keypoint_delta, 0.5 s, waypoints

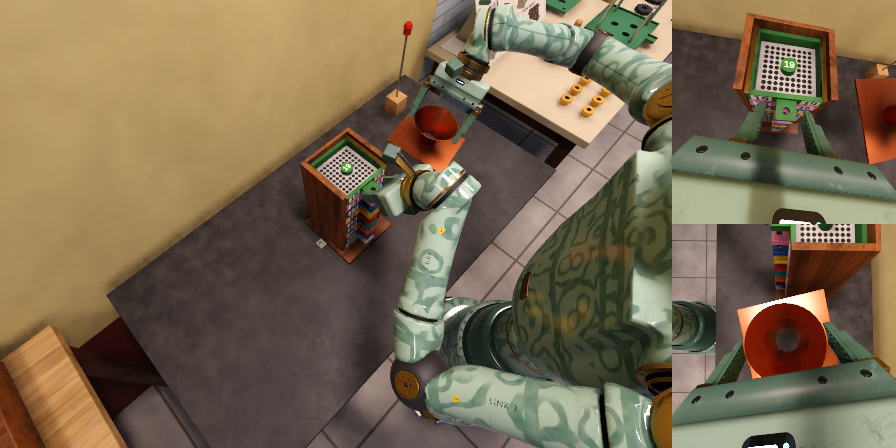R 216 601 573, -37 87 -33, -82 -14 56, 103. L 80 611 409, -43 74 52, 79 2 62, 50. Base. Camera 895, -1 88 47, 100 1 0

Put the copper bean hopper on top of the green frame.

R469446454389481518534507587 L413467403603464528573462608 B500500500
